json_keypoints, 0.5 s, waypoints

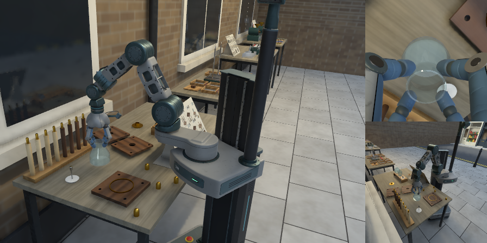R 316 -443 158, 0 -1 -100, 94 34 0, 47, tips 0 -33 156, 33 0 157, 0 33 157, -33 0 157. Base. Camera 868 791 835, -61 -69 -39, -77 64 6
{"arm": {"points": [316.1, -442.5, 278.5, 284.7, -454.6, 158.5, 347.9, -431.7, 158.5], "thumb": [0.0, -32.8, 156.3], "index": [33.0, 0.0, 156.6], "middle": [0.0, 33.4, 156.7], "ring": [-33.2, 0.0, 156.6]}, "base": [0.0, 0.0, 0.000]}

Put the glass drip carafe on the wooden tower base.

{"arm": {"points": [304.6, -340.3, 319.2, 284.2, -356.8, 199.2, 324.6, -323.8, 199.1], "thumb": [0.0, -23.7, 153.3], "index": [17.6, 0.0, 150.5], "middle": [0.0, 17.9, 150.6], "ring": [-17.7, 0.0, 150.5]}, "base": [0.2, 0.0, 0.000]}
